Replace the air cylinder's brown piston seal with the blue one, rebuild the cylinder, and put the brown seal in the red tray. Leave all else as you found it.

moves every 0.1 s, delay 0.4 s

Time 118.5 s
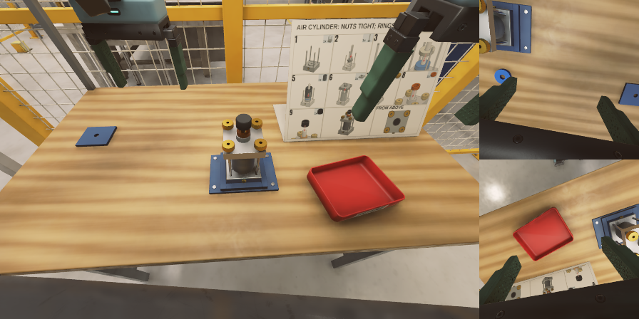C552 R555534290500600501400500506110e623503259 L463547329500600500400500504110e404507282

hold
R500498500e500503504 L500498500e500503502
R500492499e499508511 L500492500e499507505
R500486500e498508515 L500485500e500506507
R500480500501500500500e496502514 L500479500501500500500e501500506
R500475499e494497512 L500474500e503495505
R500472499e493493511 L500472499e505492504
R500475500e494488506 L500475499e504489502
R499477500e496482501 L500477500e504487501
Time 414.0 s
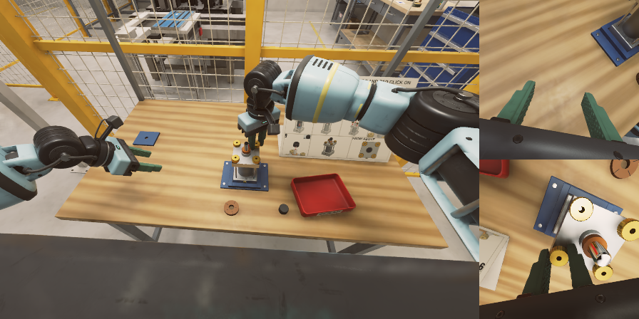C552 R519608346500600501416500446023e582549301 L438612333547577543567500426064e365563249

R500500500500554500500
R500500500500554500500
R500500500500555500500
R500500500500555500500
R500500500500555500500
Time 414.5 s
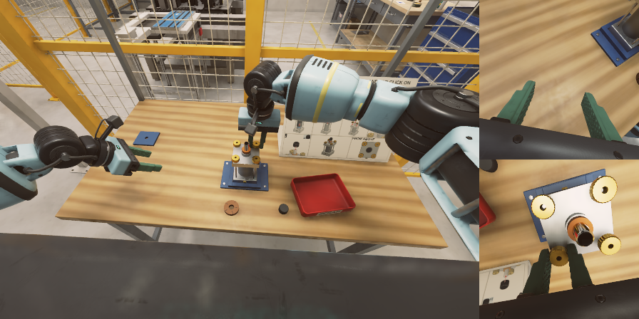C552 R519608347500600501405500530023e582548302 L438613333547577543567500426064e365564250

R500500500500555500500
R500500500500554500500
R500500500500554500500
R500500500500555500500
R500500500500555500500
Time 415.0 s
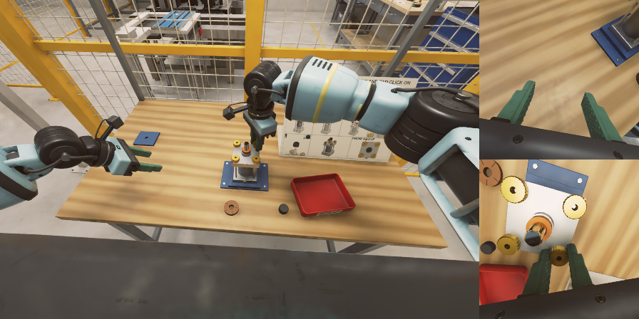C552 R519608347500600501478499598023e582549302 L438613333547577543567500426064e365564250

R500500500500555500500e499497501
R500500500500555500500
R500500500500555500500
R500500500500555500500
R500500501500556500500
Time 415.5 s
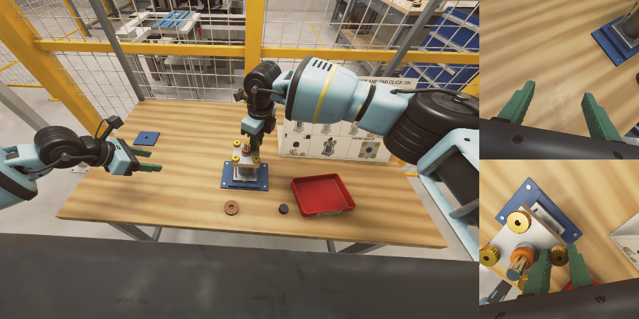C552 R519608347500600501573500568023e582549302 L438613333547577543567500426064e365564250

R499500500500556500500
R499500500500557500500
R499500500500556500500
R499500500500555500500
R498500500500556500500
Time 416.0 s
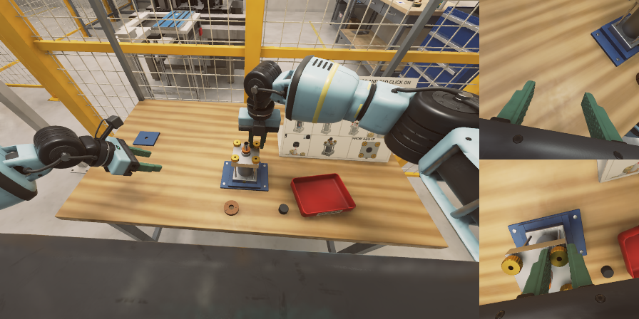C552 R519608347500600500596500472024e582549301 L438612333547577543567500426064e365563250

R499500501500557500500
R499500501500552500500
R499500501500533500500
R500500501500513500500
hold
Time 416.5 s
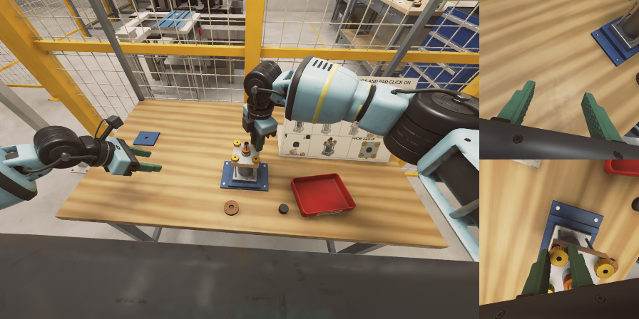C552 R519608346500600500523500403024e582550302 L438612333547577543567500426064e365563250

hold
R500500501500500500510
R500500501500500500507
hold
hold
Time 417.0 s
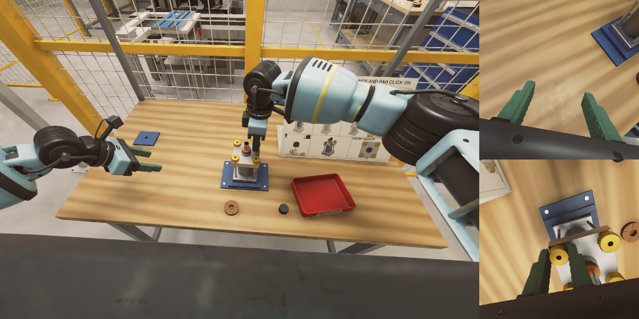C552 R519608346500600500483500401024e582550302 L438613333547577543567500426064e365563250

hold
hold
R500488500500479500500
R500475500500458500500
R500467500500451500500
R500467498500449500503
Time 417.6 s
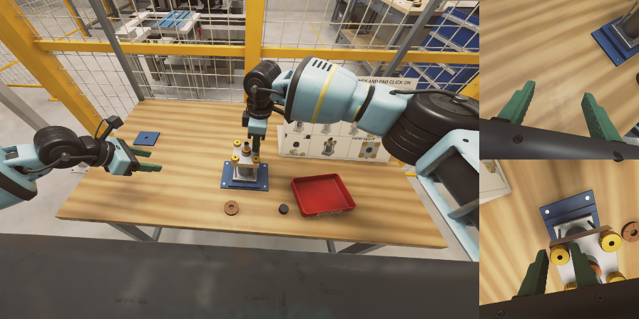C552 R519608347500600500483500401031e581550302 L438613333547577543567500426064e365563250

R499472492500447500500
R499481484500446500500
R498491476500446500500e511492498
R498498472500446500500
R498506474500446500500
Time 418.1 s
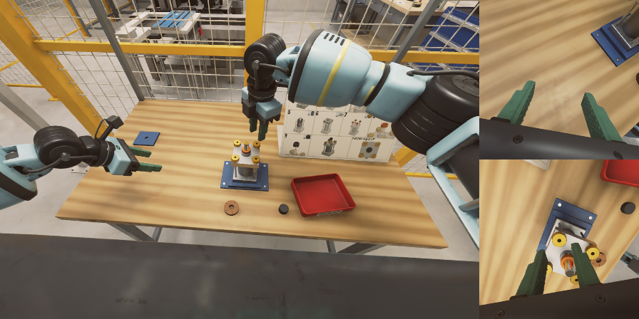C552 R519592345500600500568500426034e582542301 L438613333547577543567500426064e365563250

R498515480499446500500
R499528489499447500500
R500537496500448500500
R501534500500450500500
R500524500500454500500
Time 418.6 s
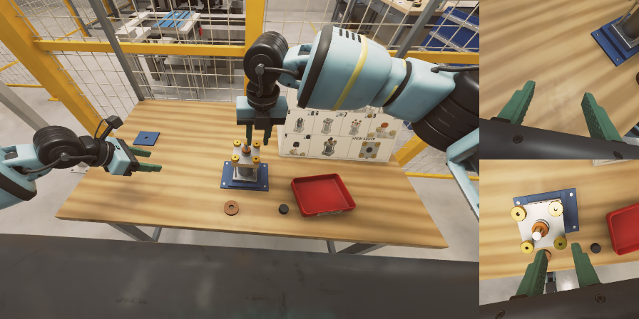C552 R517593332500600501598500521034e588542300 L438612333547577543567500426064e365563250

R499513500500472500500
R499504500500491500500
R500500500
hold
hold
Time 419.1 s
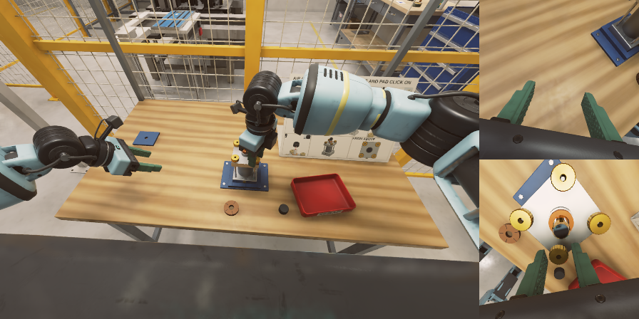C552 R517608331500600501551499586034e588550300 L438612333547577543567500426064e365563249

hold
R500500500500500500466
hold
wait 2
R500500500500512500500
R500500500500535500500
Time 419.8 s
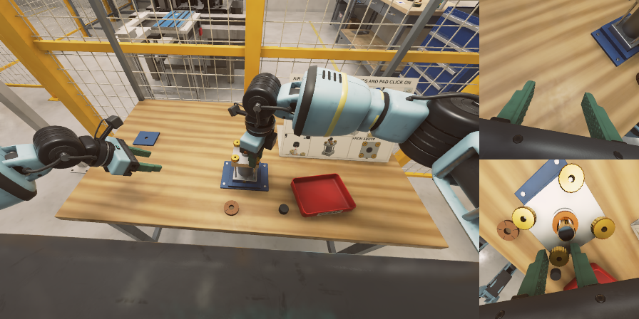C552 R517608331500600501550499587024e588550300 L438612333547577543567500426064e365563249

R500500500500551500500
R500500500500555500500
R500500500500557500500e500499500
R500500500500557500500
R500500500500555500500
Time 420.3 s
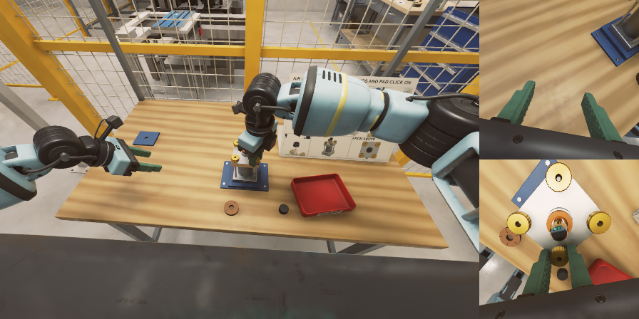C552 R517608331500600501575500566023e588550300 L438612333547577543567500426064e365563249

R500500500500556500500
R499500500500556500500
R499500500500555500500
R499500500500557500500
R499500500500557500500
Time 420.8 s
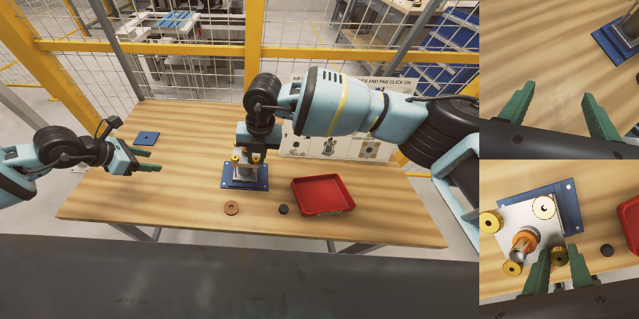C552 R518608331500600500595500467024e588551300 L438612333547577543567500426064e365563249

R499500501500543499500
R500500501500521499500
hold
hold
R500500501500501500510
